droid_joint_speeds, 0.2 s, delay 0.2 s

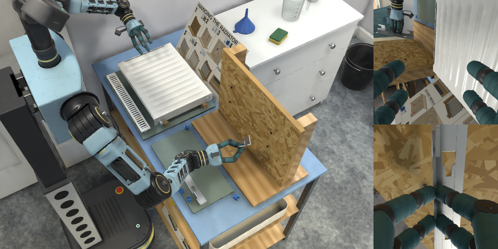R joints 24 49 -72 84 -65 -65 71, 564 -342 163, 97 -25 4, 20 86 47, 0, tips 18 -7 129, 19 5 131, -19 6 130, -19 -6 130. L joints 56 65 -80 65 -26 75 68, 483 305 221, 8 -90 -44, -4 44 -90, 64, tips 19 40 131, 19 -40 131, -19 -40 131, -19 40 131. Torso joints 839. Base. Camera 3 -956 1415, 28 52 -80, 87 -50 -2

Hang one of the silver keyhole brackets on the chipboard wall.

[0.41, 0.35, -0.19, -0.20, -0.78, 0.75, 0.17, 1.00, 0.000, 0.000, 0.000, 0.000, 0.000, 0.000, 0.000, 0.000, 0.000, 0.000, 0.000, 0.000, 0.00, 0.00, 0.00, 0.00, 0.00, 0.00, 0.00, 0.43, 0.000, 0.000, 0.000, 0.000, 0.000, 0.000, 0.000, 0.000, 0.000, 0.000, 0.000, 0.000, 0.000, 0.000, 0.000, 0.00]
